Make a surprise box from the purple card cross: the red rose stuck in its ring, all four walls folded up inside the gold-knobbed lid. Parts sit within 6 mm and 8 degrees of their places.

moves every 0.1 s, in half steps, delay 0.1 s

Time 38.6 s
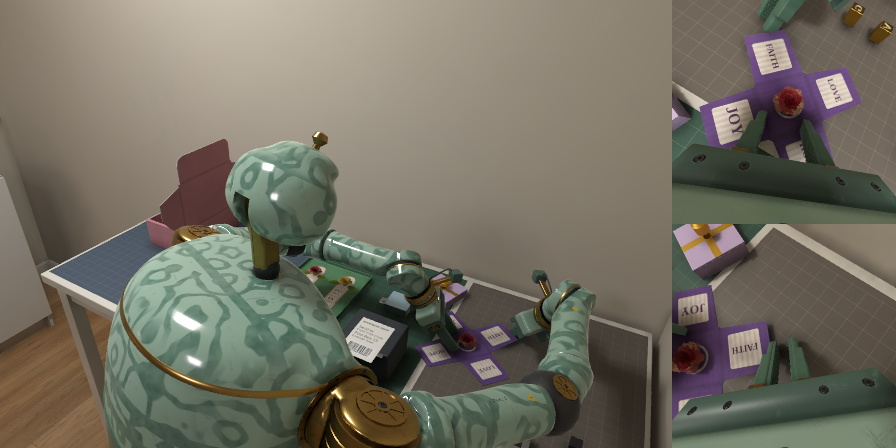C529 R607693466485582556594494533015e579645373 L569695457557581489481500402048e475650500

R495482499492500519500
R493478500492500521500
R487472498493500520500
R484470496495500519500
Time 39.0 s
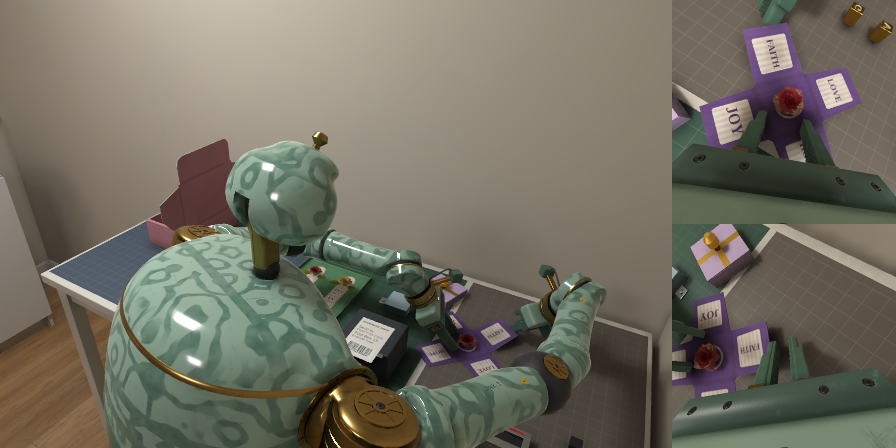C529 R606690466475582552594508533015e576640380 L569695457557581489481500402048e475650500

R477472493497500514500
R469472491496500509500
R460478484 L500514500
R455482483
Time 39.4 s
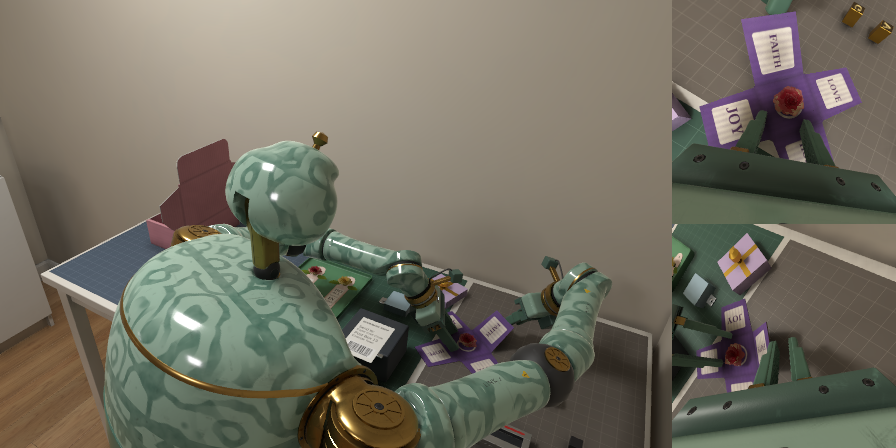C529 R601683464466580549593519533015e578638378 L569695457557581489481500402048e475650500

R452490482
R452498482
R456504485e505526469
R462512488499498503500e500526477
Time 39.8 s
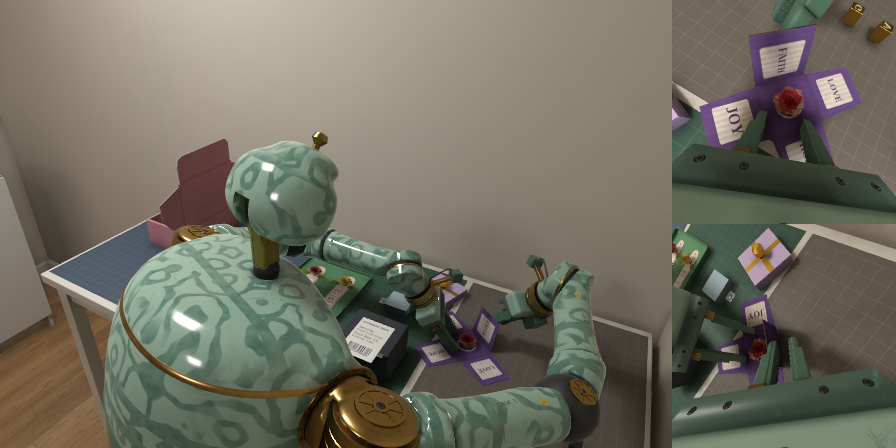C529 R591680460466580549593519532015e582642366 L569695457557581489481500402048e476650500

R472512491
R480510493
R491506496
R500502500
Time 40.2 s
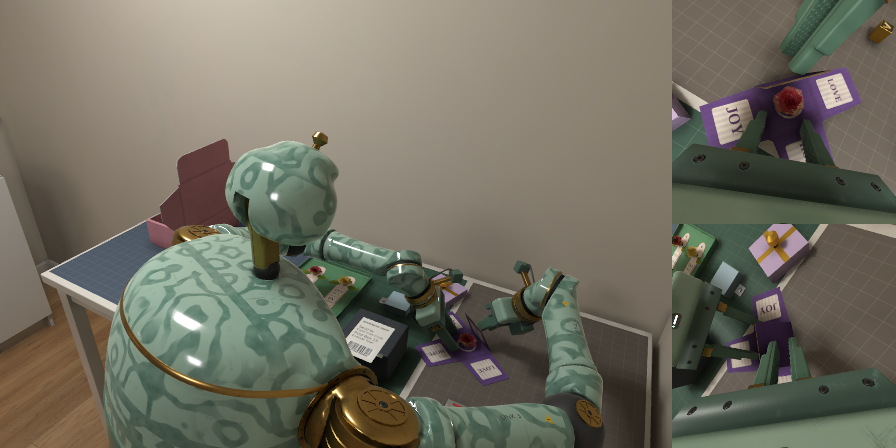C529 R584682458465580549592520533015e583646362 L569695457557581489481500402048e476650500

hold
hold
hold
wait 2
R503500501
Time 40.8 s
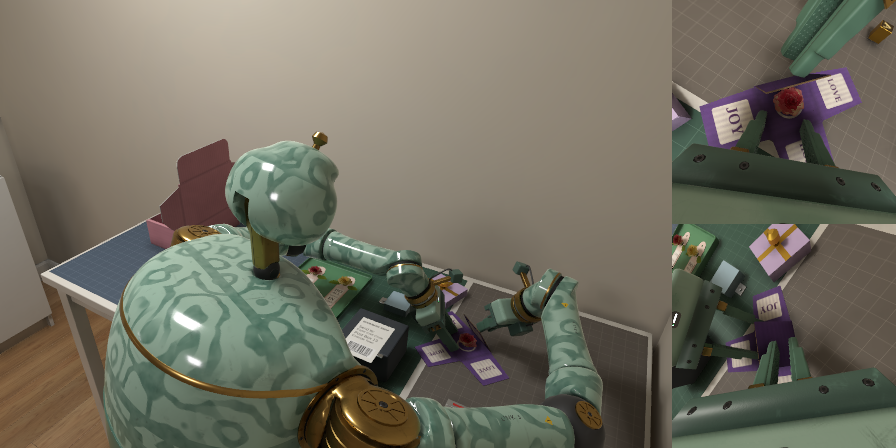C529 R584683458465580549592521533015e583646362 L569695457557581489481500402048e476650500

hold
hold
hold
R519490508501500495500
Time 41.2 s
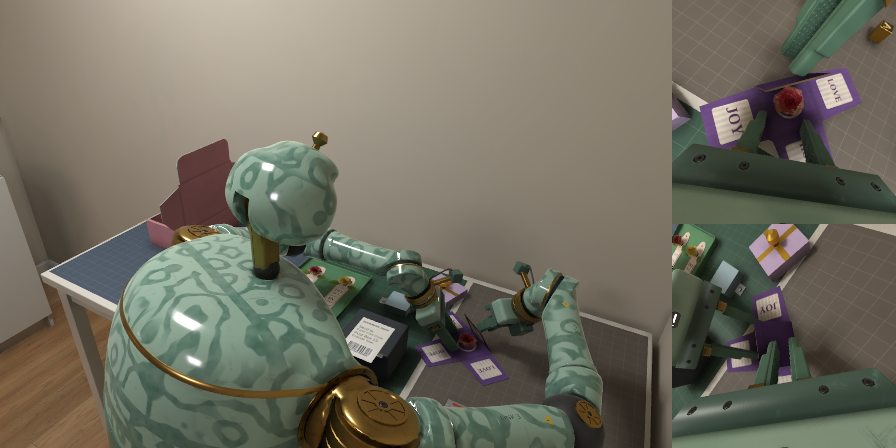C529 R584683458465580549592521533015e583646362 L569695457557581489481500402048e476650500

R536482513502500492500
R544482515504500491500
R547488516504500488500
R546494514504500488500
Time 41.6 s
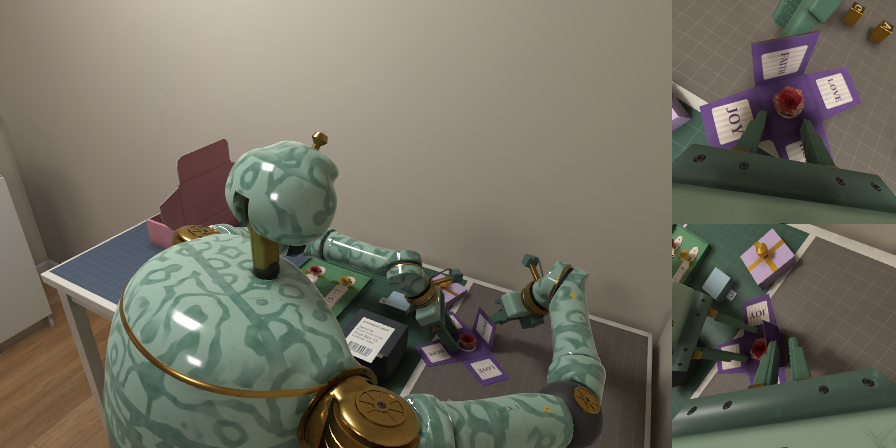C529 R592679461470581550593514534015e583643365 L569695457557581489481500402048e476650500

R540498513503500486500
R526502494497502488500
R515502470490500487500
R510504447482500485500
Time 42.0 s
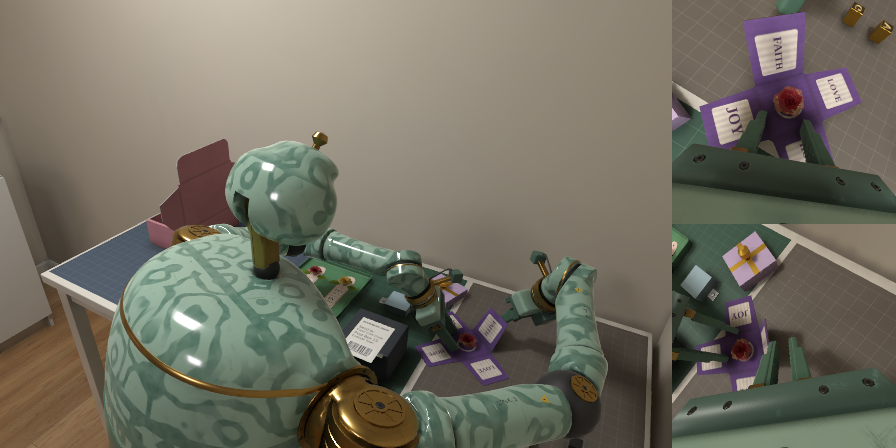C529 R599679461478584550594505533016e582640367 L569695457557581489481500402048e476650500

R509508434476500484500
R502512429472500484500
R492512432471498487500
R484514435469498488500
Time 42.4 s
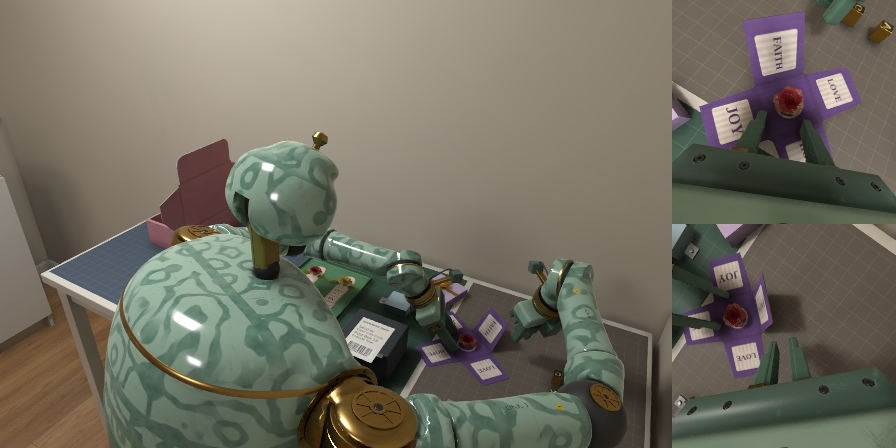C529 R600681447489593534594499533016e586636359 L569695457557581489481500402048e476650500

R479516438468500489500
R477514439467500492500
R475514443467500492500
R470514453469500491500
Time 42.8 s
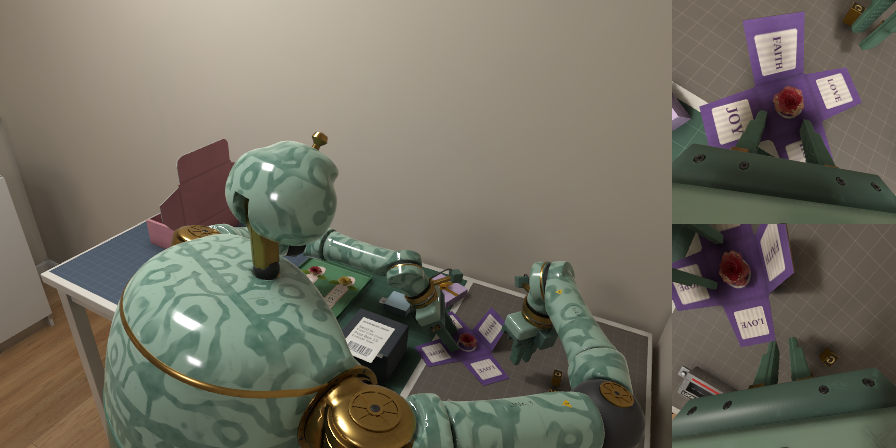C529 R596684433497599511594499534016e587631355 L569695457557581489481500402048e476650500

R463514466471500490500
R466512478475500494500
R475508489484500496500
R486504497492500498500
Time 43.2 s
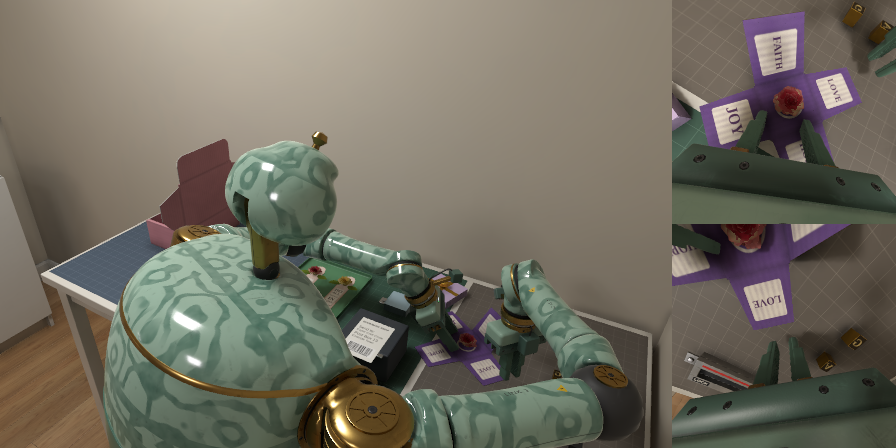C529 R588687426503600492594500534016e587627357 L569695457557581489481500402048e476650500

hold
R500500500
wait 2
R500508500
R498516501
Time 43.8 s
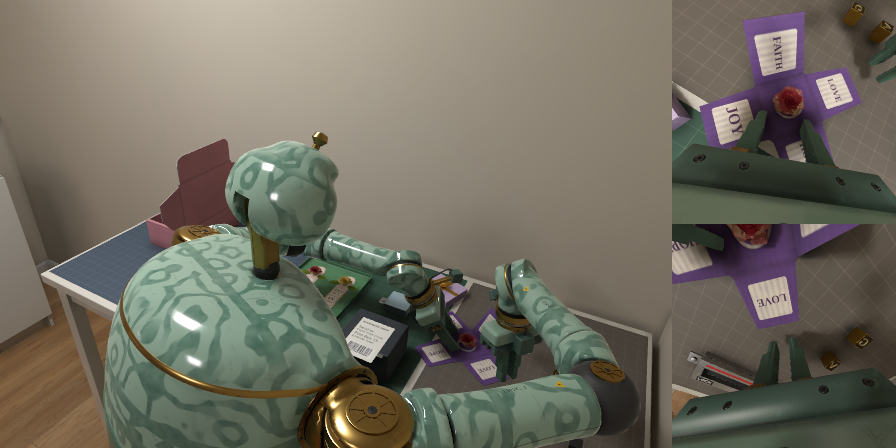C529 R587687426504599490594500534016e587627359 L569695457557581489481500402048e476650500

R497522502498502501500
R496524500
R496522500
R498518501
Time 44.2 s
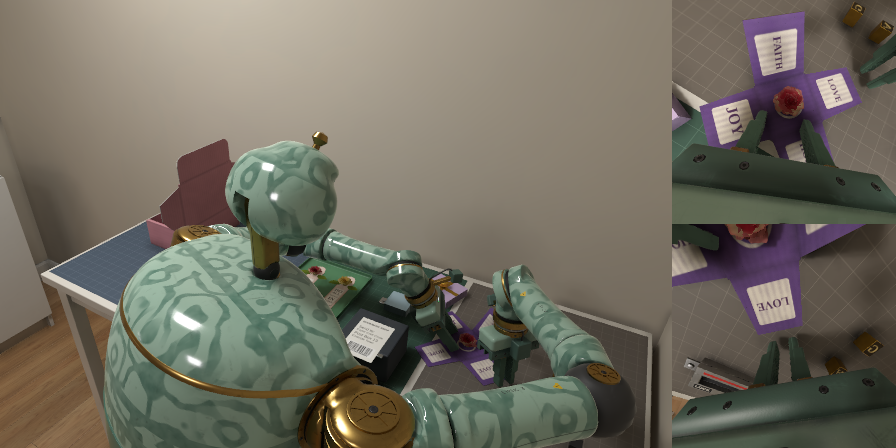C529 R586692426503599489594500533016e586629360 L569695457557581489481500402048e476650500

R499516503
R499514503
R499508503
R499508505
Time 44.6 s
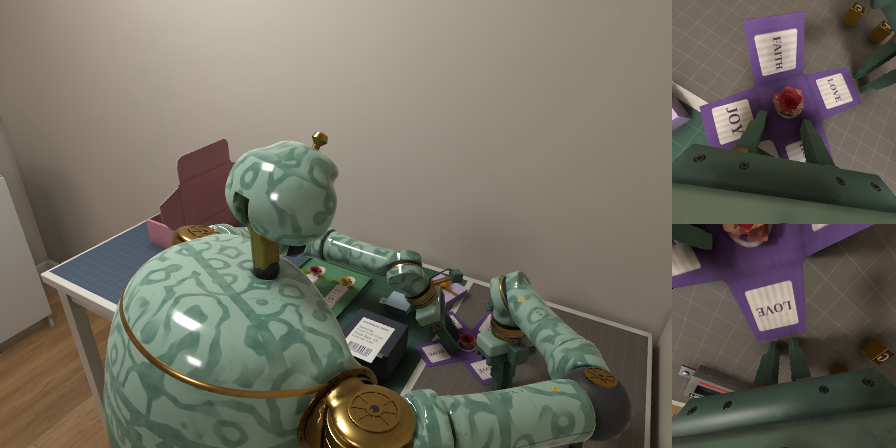C529 R586695427504599489594500533015e586631360 L569695457557581489481500402048e476650500

R496508509
R497508514
R497506514
hold
